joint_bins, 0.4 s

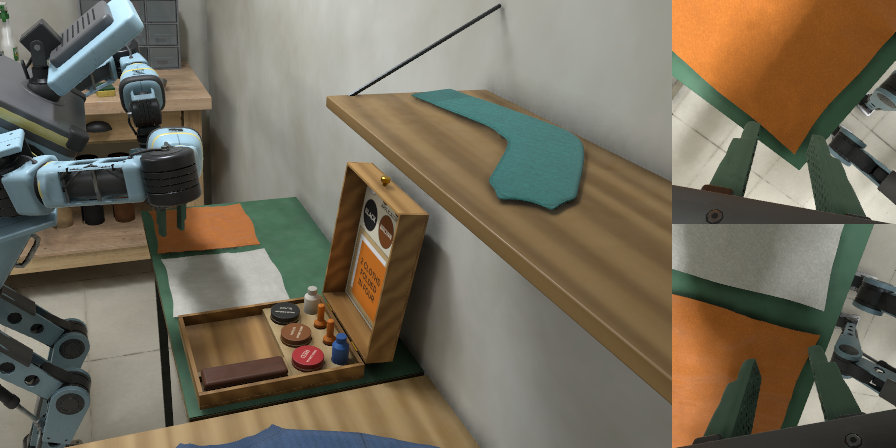R joints 137 36 -104 127 99 -74 152, 383 -105 69, -3 8 -100, -89 -45 -1, 40. L joints 142 41 -109 135 -89 66 28, 381 119 71, 9 -16 -98, -90 -45 -1, 40. Torso joints 333. Base. Camera 234 -1554 799, 33 83 -44, 94 -34 6

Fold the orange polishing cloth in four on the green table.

127 130 113 135 112 152 188 93 118 128 121 124 123 120 70 92 128 128 128 128
